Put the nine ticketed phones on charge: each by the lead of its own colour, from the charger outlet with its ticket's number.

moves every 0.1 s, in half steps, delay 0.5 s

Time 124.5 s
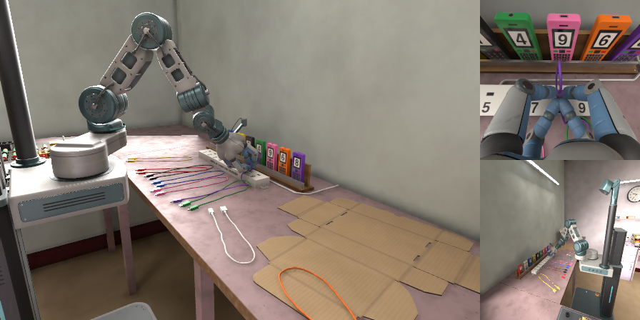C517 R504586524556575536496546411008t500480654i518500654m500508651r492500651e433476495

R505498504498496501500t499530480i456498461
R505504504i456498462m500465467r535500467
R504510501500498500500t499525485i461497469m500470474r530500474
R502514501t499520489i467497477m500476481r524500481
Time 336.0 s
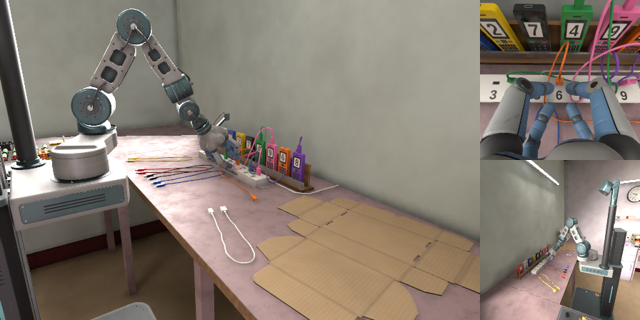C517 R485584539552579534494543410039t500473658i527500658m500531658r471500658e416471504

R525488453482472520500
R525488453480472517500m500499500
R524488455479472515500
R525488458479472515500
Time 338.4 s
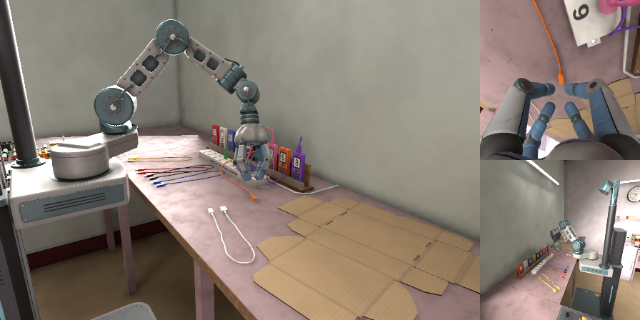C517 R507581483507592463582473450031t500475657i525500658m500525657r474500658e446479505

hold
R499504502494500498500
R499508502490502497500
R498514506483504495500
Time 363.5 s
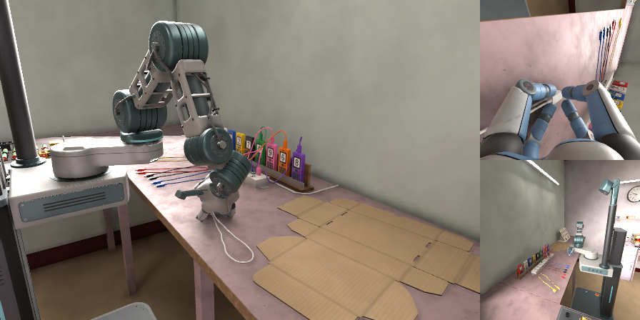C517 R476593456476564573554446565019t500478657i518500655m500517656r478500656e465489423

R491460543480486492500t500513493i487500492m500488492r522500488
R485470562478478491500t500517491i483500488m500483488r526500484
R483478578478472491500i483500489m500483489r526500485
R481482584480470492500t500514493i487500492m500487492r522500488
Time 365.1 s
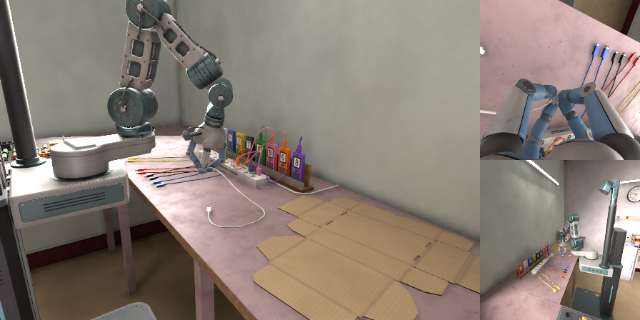C517 R465578499475595521496477597010t500479656i510500652m500509652r480500656e433463484

R478494579492470477500
R478500579492470477500
R479504577495470475500
R477506577495470475500
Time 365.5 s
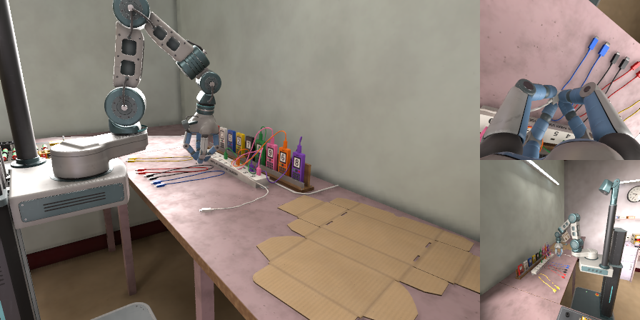C517 R461575516487599507471490595010t500479656i510500652m500509652r480500656e419462494

R477506575497470476500t500514493i486500491m500487491r522499487
R479508577499470475500t500513494i488500493m500489493r520499489
R481508576501470475500r520499489
R479508575501468475500t500516492i484500490m500484490r525499486
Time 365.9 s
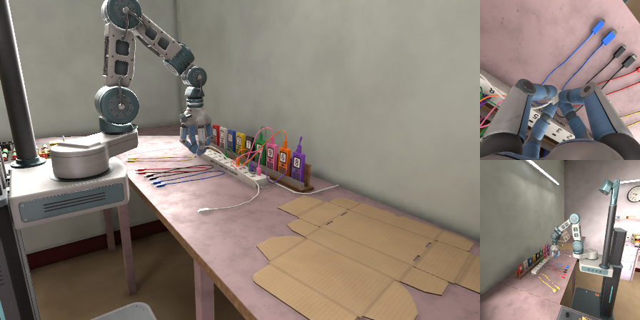C517 R457574533503600499450502587010t500479656i510500652m500509652r480500656e409462502

R481508576503468476500t500519490i480500486m500480486r529499482
R479508575504470474500t500522487i476500482m500476482r533499477
R482508574506470475500t500525485i472500478m500473478r537499473
R482508574508470475500t500527483i469500474m500470474r540499469
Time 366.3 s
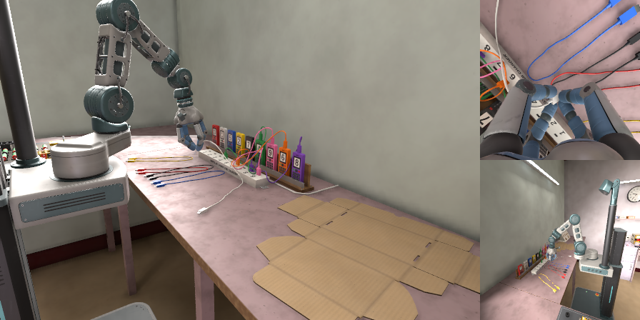C517 R453575549521598499434515573010t500479656i510500652m500509652r480500656e404463509

R484508574509470478500t500528482i468500472m500468472r541499467
R484508574509470478500r541499467
R485508571511470478500r541499467
R487508565510472480500
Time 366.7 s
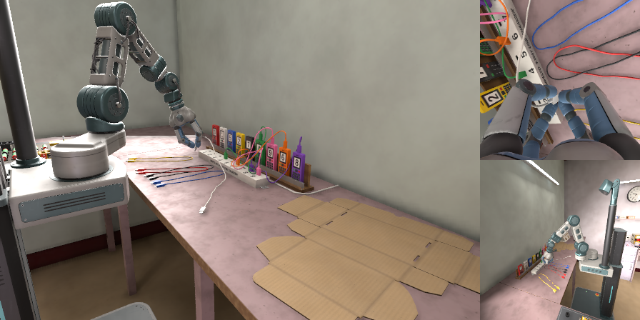C517 R449577565537593507422527557009t500480656i509500652m500508652r481500656e399465518

R490506547508480486500
R495504530507486490500
R497500516t500526484i470500475m500471475r539499470
Rt500521489i477500483m500477483r533499478
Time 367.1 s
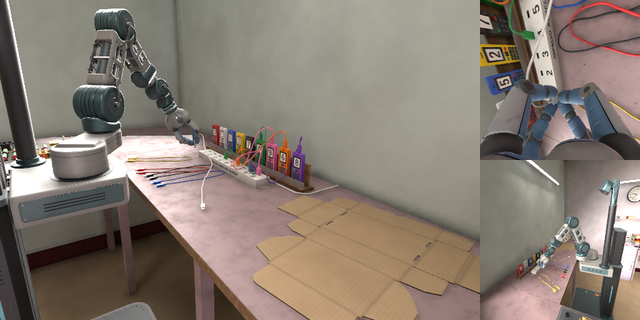C517 R446578582549584521417538541008t500480655i509500652m500508652r481500656e395469527

Rt500516492i483500489m500484489r526499484
Rt500511495i489500494m500490494r519499489
Rr519499489
Rt500512494r520498489
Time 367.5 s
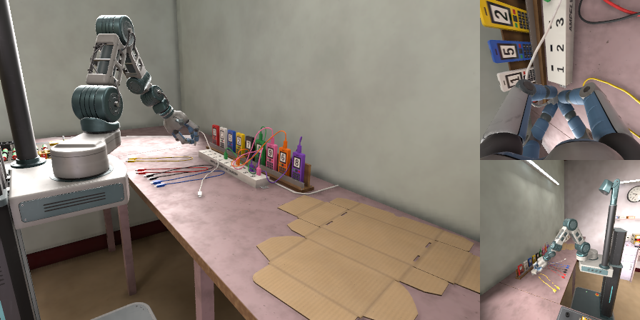C517 R443579593554577535416546530008t500480655i509500652m500508652r481500656e393472533

R502500499r520498489
Rr520498489
Rr520498489
Rr520498489
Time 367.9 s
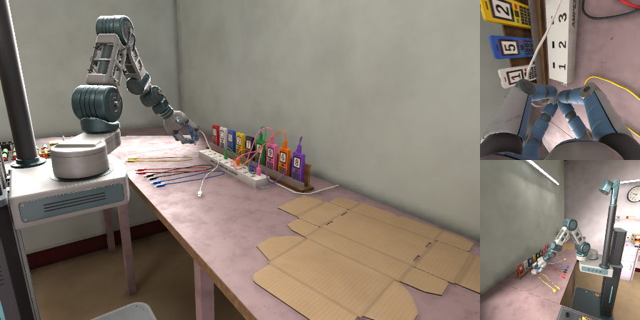C517 R443579594554576536416546530010t500479656i510500652m500509652r481500656e392472533

Rr520498489
Rr520498489
R504502499t500515493i486500491m500486491r523498487
R513504498i485500490m500486490r523498487
R526508495500502500500r524498486
R542512494500504500500r524498486
R550514494502504501500r524498486
R554514493502504501500r523498486
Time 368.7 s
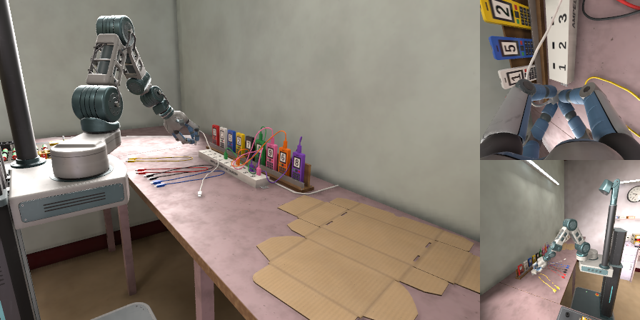C517 R444579594554576536416546530010t500479656i510500653m500509653r480500656e393472533

R548516494502504501500r523498486
R537516496r523498486
R524516497500502500500r523498486
R511514497r523498487
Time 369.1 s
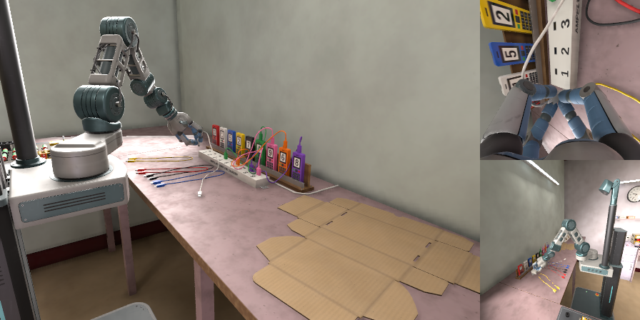C517 R449581593555576535417546531010t500479656i510500653m500509652r481500656e396473534

R502514499r523498487
R500516500r523498486
R498518499t500519490i480500486m500481486r529498482
R499518498t500522487i475500481m500476482r533498477
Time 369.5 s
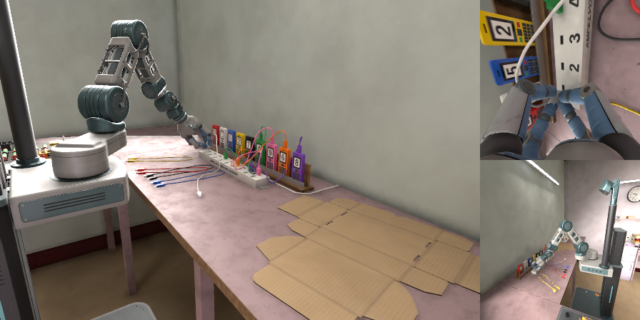C517 R459584592555576534417545533010t500479656i510500653m500509652r481500656e404475536

Rt500526484i471500476m500472477r538498472
R497516497t500528482i468500472m500468472r541498467
Rt500531479i464500467m500465467r545498462
Rt500532478i463500465m500464465r546498459
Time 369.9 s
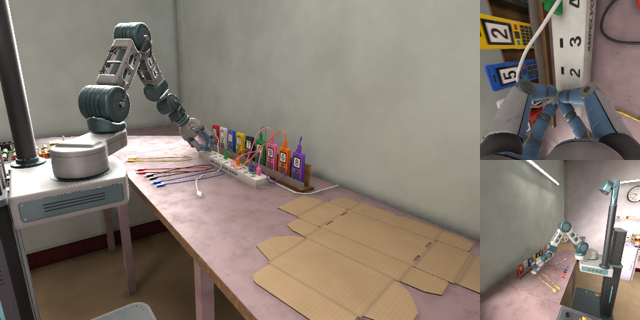C517 R460587592556575534418545534010t500479656i510500653m500509652r481500656e405477538

Rr546498459
R497518497r546498459
R497524497r546498459
R498524499
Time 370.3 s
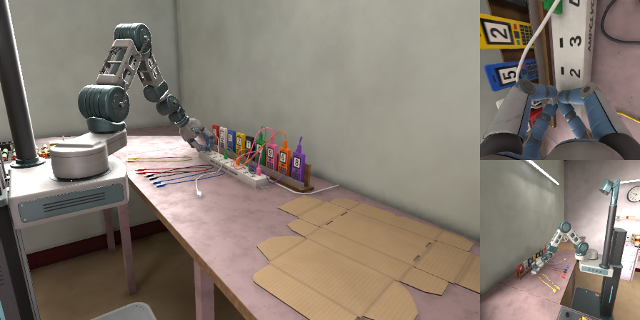C517 R461587592557575535418546535008t500480655i509500652m500508652r481500655e405477538

hold
R500522500
R499524498
hold
